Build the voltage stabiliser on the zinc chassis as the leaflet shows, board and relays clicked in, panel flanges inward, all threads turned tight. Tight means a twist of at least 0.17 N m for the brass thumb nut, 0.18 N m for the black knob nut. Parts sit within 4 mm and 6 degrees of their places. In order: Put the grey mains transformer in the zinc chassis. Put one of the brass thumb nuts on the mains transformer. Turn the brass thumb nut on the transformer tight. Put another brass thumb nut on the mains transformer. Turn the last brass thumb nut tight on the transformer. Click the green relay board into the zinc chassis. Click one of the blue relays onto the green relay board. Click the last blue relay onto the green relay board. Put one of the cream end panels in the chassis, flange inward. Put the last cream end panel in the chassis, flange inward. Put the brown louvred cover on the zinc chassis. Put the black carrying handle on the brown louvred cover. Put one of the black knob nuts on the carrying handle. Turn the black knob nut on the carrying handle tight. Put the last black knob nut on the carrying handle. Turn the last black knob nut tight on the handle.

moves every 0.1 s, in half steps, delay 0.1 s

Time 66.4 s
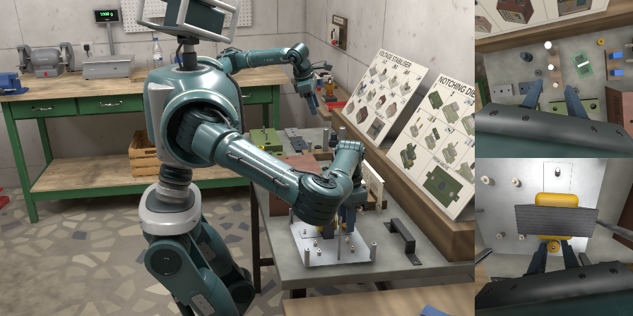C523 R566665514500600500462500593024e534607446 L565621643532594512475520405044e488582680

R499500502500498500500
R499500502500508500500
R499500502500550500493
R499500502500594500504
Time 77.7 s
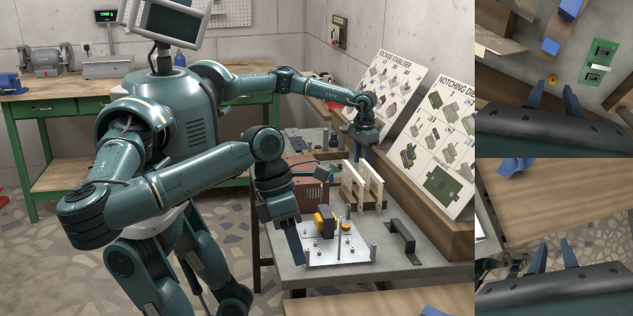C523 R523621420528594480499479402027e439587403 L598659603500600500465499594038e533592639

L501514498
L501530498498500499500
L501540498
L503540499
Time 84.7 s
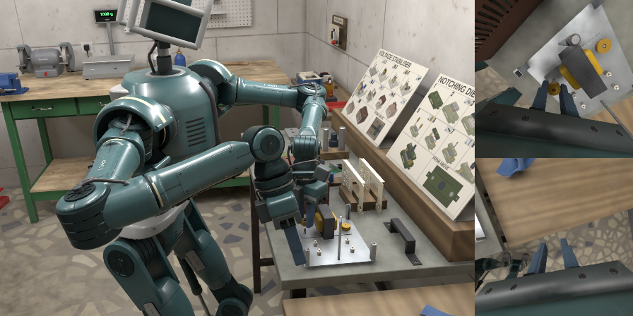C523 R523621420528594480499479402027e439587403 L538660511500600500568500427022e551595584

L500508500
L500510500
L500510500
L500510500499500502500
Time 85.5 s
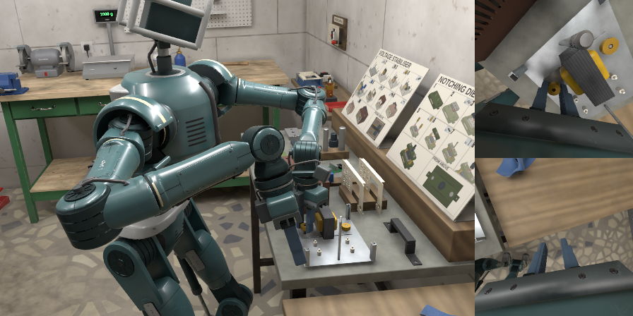C523 R523621420528594480499479402027e439587403 L538664511499600500568500427022e550597584

L500510500
L500506500
L500500500
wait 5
L498500499500548500500
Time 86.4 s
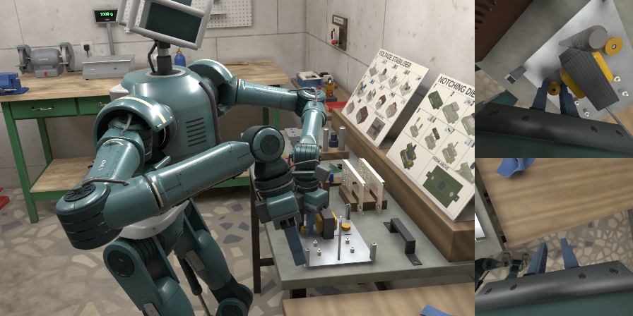C523 R523621420528594480499479402027e439587403 L538666511499600500568500427022e550598584

L498500499500596500500
L498500499500614500500
L500500500500614500500
L500500500500614500504
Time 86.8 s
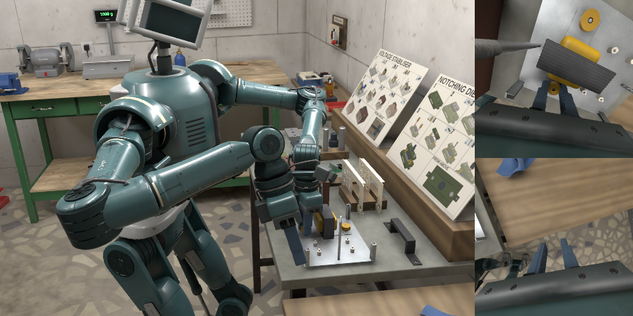C523 R523621420528594480499479402027e439587403 L538666511499600500519500402022e550596584

L500500500498616499500
L501500498498616499500
L501500498500616500500e502484496
L501500498499616502500
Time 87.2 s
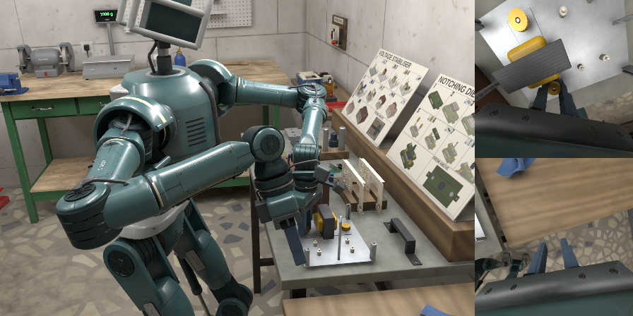C523 R523621420528594480499479402027e439587403 L538666511500600500438500422021e551594583

L501500498499614502500
L499500497499614502500
L499500497497616501500
L499500497497616501500
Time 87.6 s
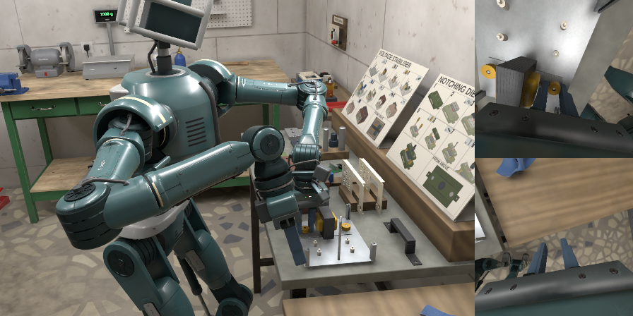C523 R523621420528594480499479402027e439587403 L538666511500600500400500496021e551592582

L499500497499616502500
L500500500500486500500
hold
hold
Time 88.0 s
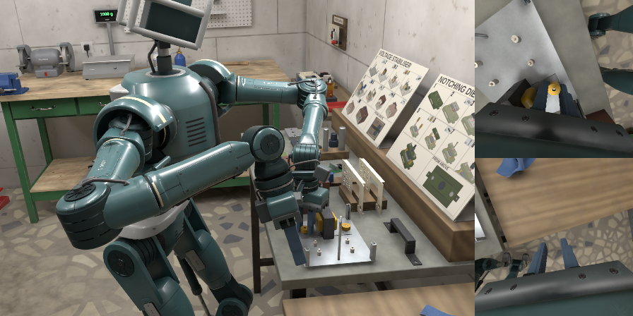C523 R523621420528594480499479402027e439587403 L538666511500600500411500546021e551591583

hold
hold
L500500500500546500500
L500500500500594500500
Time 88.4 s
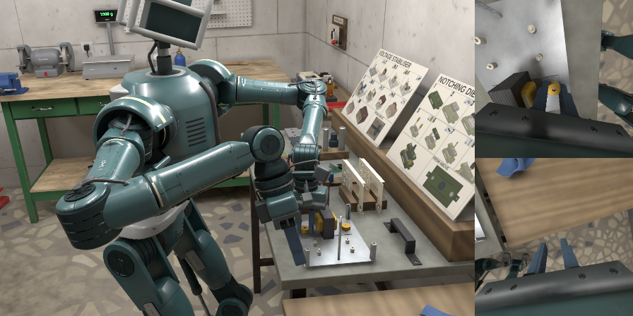C523 R523621419528594480499479402027e439587403 L538666511500600500405500531021e551592583

L500500500500612500500
L500500500500612500500
L499500502500614500500
L499500502501614498500
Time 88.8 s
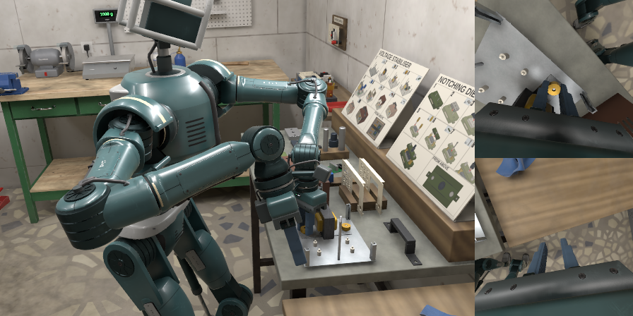C523 R523621419528594480499479402027e439587403 L538666511500600499452501588021e551590582

L499500502503614499500e500486491
L499500502503608499500
L499500502502582501500
L499500502502552501510
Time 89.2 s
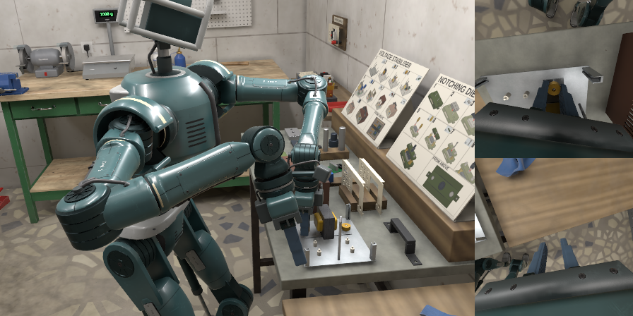C523 R523621419528594480500479402027e439587403 L538666510501600499533501594021e551588582

L499500502502524501507
hold
L500500500500500500500
L500498500500492500500
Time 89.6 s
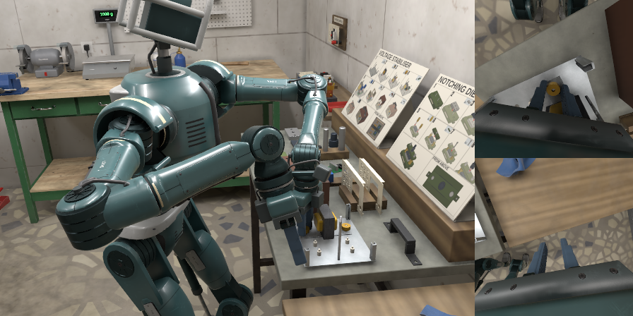C523 R523621420528594480500479402027e439587403 L538666511500600500554500584028e551588582

L500480500500450500500
L500464500500408500500
L500472500498392499500
L500490500498394499500e500492500
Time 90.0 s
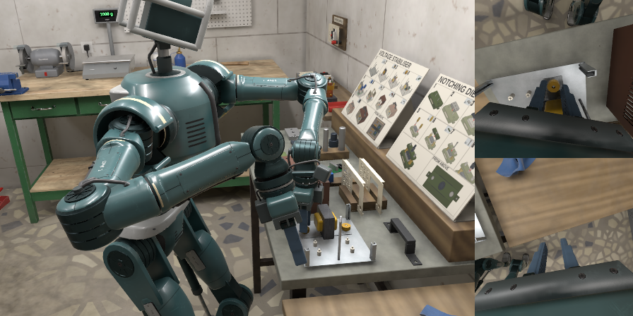C523 R523621420528594480500479402027e439587403 L538662511500600500522500598028e551586582

L500500500500396500500
L500500500500396500500
L500500500500396500500
L500500500500396500500
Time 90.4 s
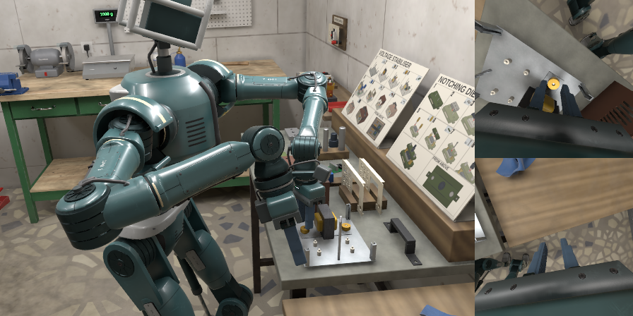C523 R523621419528594480499479402027e439587403 L538661511500600500447500585028e551586582

L500500500500398500500
L500500500498398499500
L500500500498396499500
L500500500500396500500
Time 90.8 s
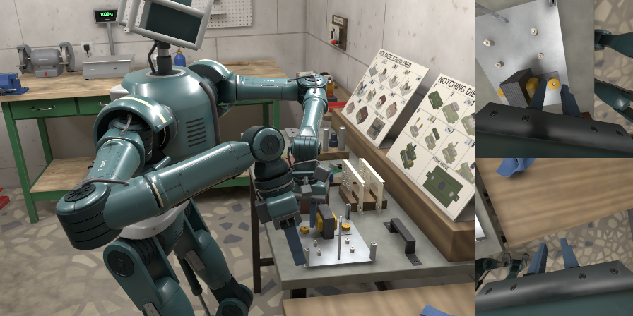C523 R523621420528594480500479402027e439587403 L538661511500600500403501524028e551588583

L500500500500398500500e500502500
L500500500498398499500
L500500500498398499500
L500502500500396500500
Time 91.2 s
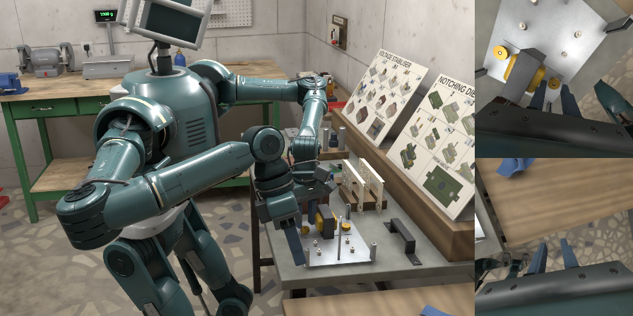C523 R523621420528594480499479402027e439587403 L538661511500600500409500458028e551589583

L500510500500390500500
L500518500500388500500e499514502
L500522500498386499500e498516499
L501520498498390499500e498516499
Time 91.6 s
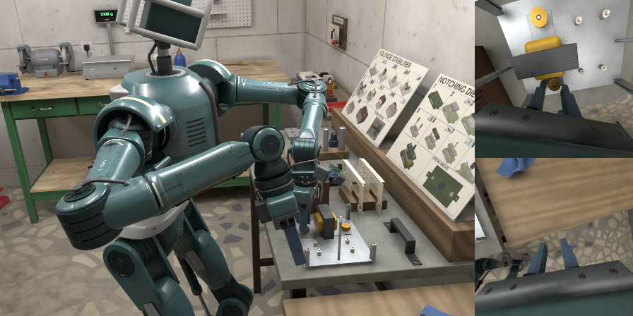C523 R523621419528594480499479402027e439587403 L538663511500600500477500403028e551592583

L500514500499416502500
L500506500500450500488
L500504500500476500500
hold
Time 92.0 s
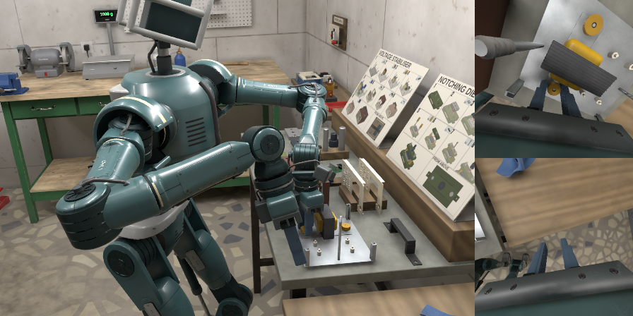C523 R523621420528594480500479402027e439587403 L538666511500600500538500407023e551594583

hold
L500502500500510500500
L500502500500550500494
L500502500500594500500
